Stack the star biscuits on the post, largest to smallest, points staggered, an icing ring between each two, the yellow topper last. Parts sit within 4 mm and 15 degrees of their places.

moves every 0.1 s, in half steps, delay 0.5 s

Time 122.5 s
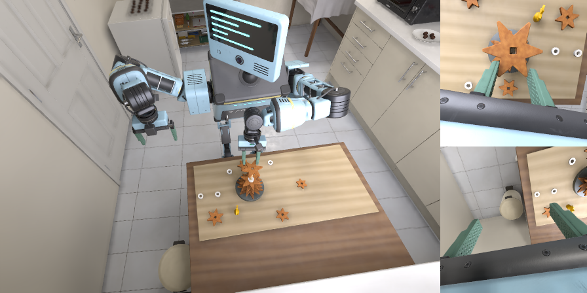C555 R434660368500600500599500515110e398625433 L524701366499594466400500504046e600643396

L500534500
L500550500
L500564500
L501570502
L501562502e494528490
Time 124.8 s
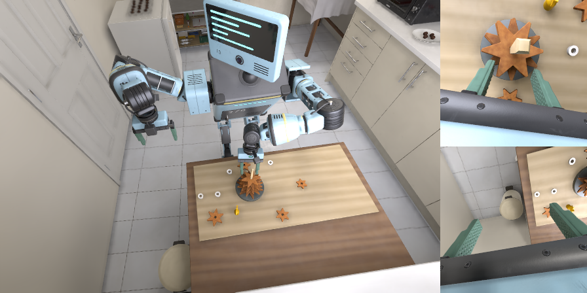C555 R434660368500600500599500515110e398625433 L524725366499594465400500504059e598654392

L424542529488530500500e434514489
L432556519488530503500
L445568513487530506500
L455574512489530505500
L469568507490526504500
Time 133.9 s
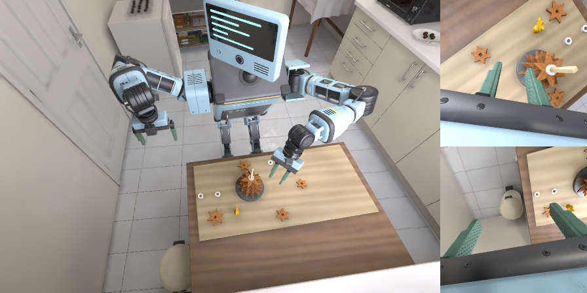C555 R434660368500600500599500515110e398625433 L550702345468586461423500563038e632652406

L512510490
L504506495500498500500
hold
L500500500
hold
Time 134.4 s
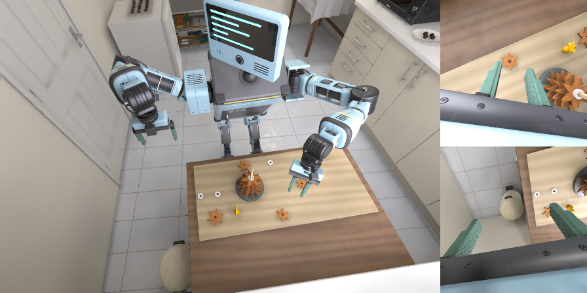C555 R434660368500600500599500515110e398625433 L566702330477587456411500546038e634653407

hold
B500498500
B499494500
B497490500
B496486500
B496483500
B496480501
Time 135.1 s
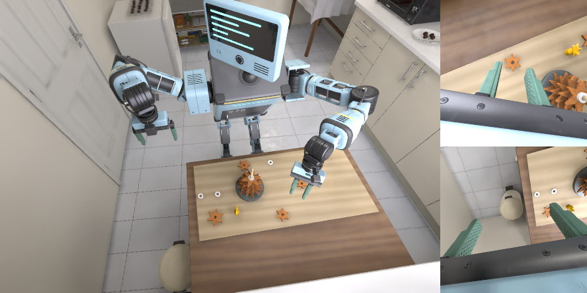C555 R434660368500600500599500515110e398625433 L567703329478587456410500545038e634653407

B495476501
B494473501
B493471500
B492469500
B492466501
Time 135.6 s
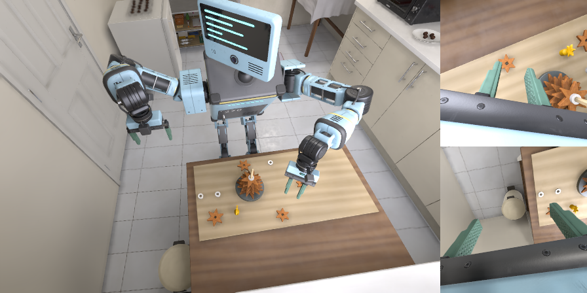C555 R428660369500600500599500515110e392625434 L561703330478587456410500545038e628653408

B492464501
B491463501
B491463501
B491463501
B491463500
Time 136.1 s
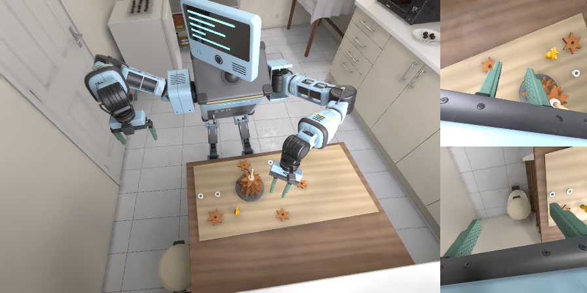C555 R412660370500600500599500515110e376625435 L546703331478587456410500544038e612653409

B492463500
B492464501
B492465501
B492466501
B492468501
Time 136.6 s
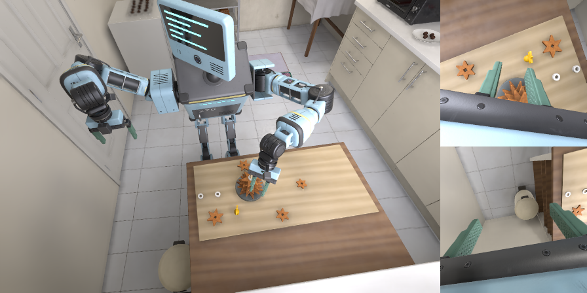C555 R392660371500600500599500516110e356625436 L525703333478587455410500544038e592653411

B493471501
B494474500
B495477500
B495480500
B496483501
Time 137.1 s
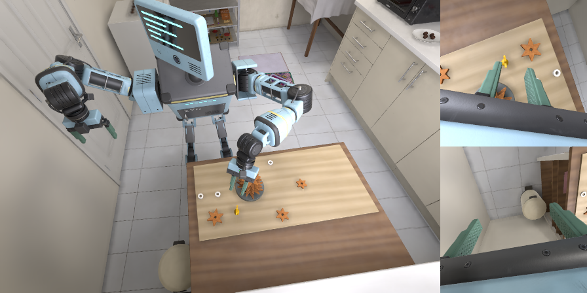C555 R370660372500600500599500516110e332625437 L504703335478587455410500544038e568653413

B497487500
B498491500
B499495500
hold
hold
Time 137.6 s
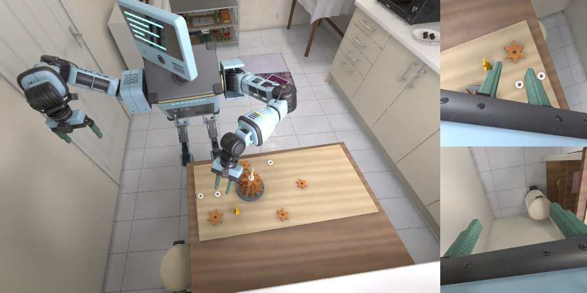C555 R358660373500600500599500516110e321625438 L491703336478587455410500544038e557653414

L498506497500496500523
L493516493502492499500
L490530492503488498500
L493542493503484498500
L495554492506476499500
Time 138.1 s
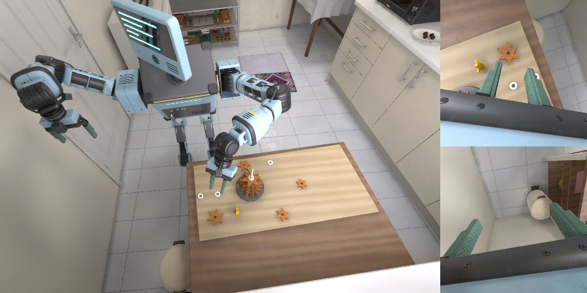C555 R353660373500600500599500516110e317625438 L487703336478587455410500544038e553653415

L497562492508472497500
L496564493508470497500
L494562494508470497500
L493560493506470499500e463518476
L493562493506470499500e462518477
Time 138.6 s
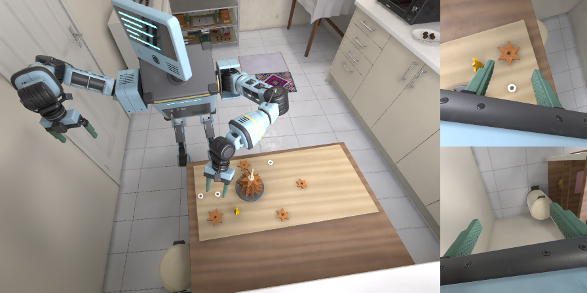C555 R353660373500600500599500516110e317625438 L485709334483588455406500535061e550655412

L492562491507472500500
L488560489507474500500
L487550487507476500500
L485538488504482500500
L490524492502490499500
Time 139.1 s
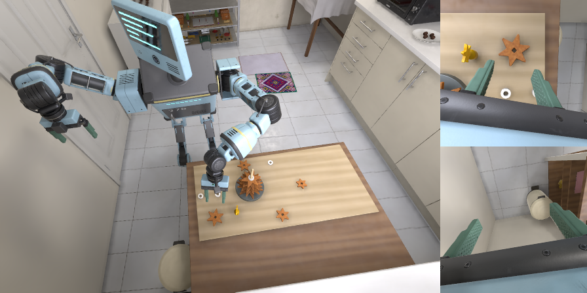C555 R353660373500600500599500516110e317625438 L484726332497591459400500508061e541660405

L494512494500494500500
L498504497
hold
hold
hold
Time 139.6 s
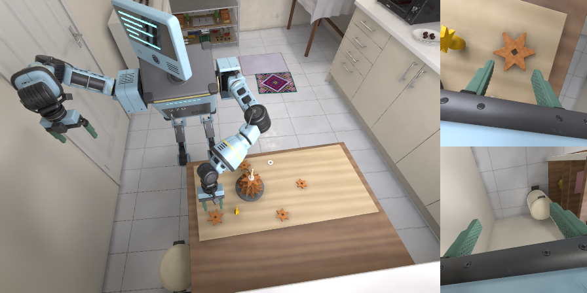C555 R353660373500600500599500516110e317625438 L481741329506594466401500484061e530668399

L500512500
L498522501
L498528501
L499526498
L500520500
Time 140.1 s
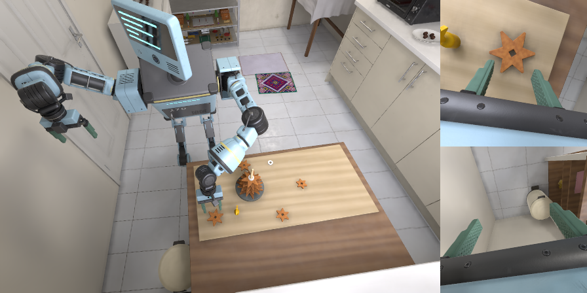C555 R353660373500600500599500516110e317625438 L480743328506594466402500482061e528669399

L500512500
hold
L500502500
L500500500500500500475
hold
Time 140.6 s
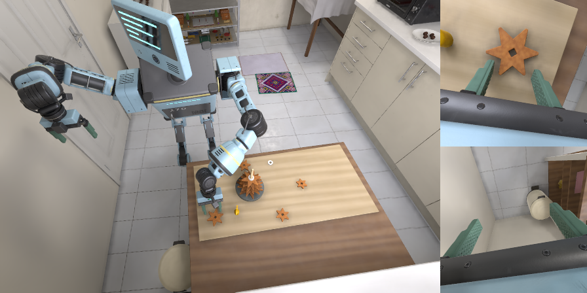C555 R353660373500600500599500516110e317625438 L479749328506594466402500482061e527672398

hold
hold
hold
hold
L503488501
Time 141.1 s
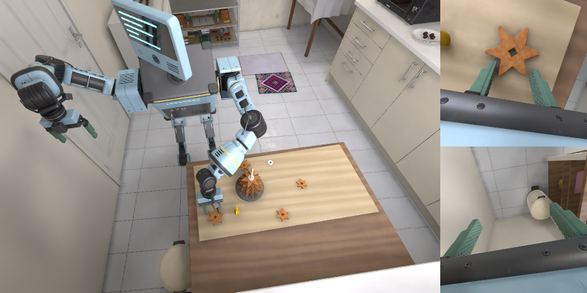C555 R353660373500600500599500516110e317625438 L479750328506594466402500482047e527673398

L506474501500502500500
L509454504500508500500
L514438510503514501500
L527420516503520501500e544448522
L538410523500526500500
L546410528500530500500
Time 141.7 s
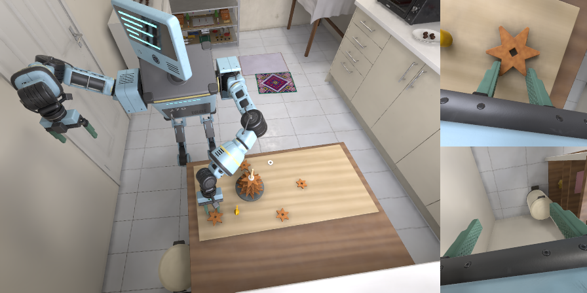C555 R353660373500600500599500516110e317625438 L480748328506594466402500482042e528673398

L551412532501532502500
L556418533501532502500
L560420536500532500500
L565426540502532499500
L570432544502532499500
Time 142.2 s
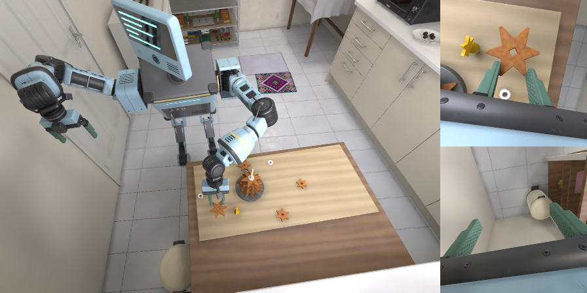C555 R353660373500600500599500516110e316625438 L487728333500594465400500500042e538662403

L575438545501532502500
L578448545501530502500e555496565
L572470542502524499500e545502557
L560488536502520499500e537510548
L541502524500514500500e525510532
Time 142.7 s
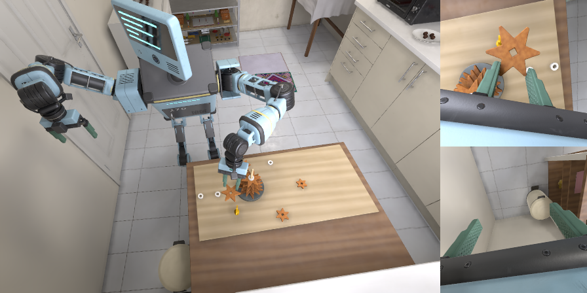C555 R353660373500600500599500516110e316625438 L503706343490594467405500531042e557654418

L523510514500506500500
L510510505
L503508501
L500506500
hold
